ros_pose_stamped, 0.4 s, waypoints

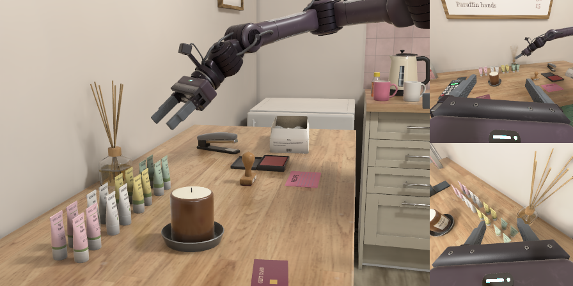R 621 -480 167, 79 2 -62, 5 -100 2, 70. L 434 70 258, 57 -82 -9, -82 -56 -12, 110. Camera 1051 531 361, -47 -85 -22, -87 49 -2
right_pose: {position: {x: 0.6210, y: -0.4803, z: 0.1666}, orientation: {x: 0.899, y: 0.025, z: 0.437, w: 0.001}}
right_gripper: {position: 0.0697}
left_pose: {position: {x: 0.4343, y: 0.0702, z: 0.2578}, orientation: {x: 0.631, y: -0.380, z: 0.617, w: 0.276}}
left_gripper: {position: 0.1100}

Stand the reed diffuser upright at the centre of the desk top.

right_pose: {position: {x: 0.6221, y: -0.5615, z: 0.1320}, orientation: {x: 0.860, y: -0.017, z: 0.510, w: 0.018}}
left_pose: {position: {x: 0.4342, y: 0.0703, z: 0.2578}, orientation: {x: 0.630, y: -0.380, z: 0.618, w: 0.276}}
